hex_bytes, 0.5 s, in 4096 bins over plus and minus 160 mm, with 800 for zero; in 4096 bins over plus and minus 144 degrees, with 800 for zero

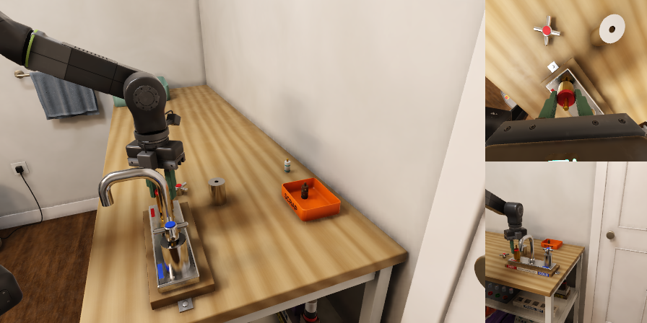R -196 356 591, 0 100 0, 97 0 -25, 34. Camera 1262, -2 44 90, 100 5 0

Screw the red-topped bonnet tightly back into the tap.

8028087F58018007AF8E4
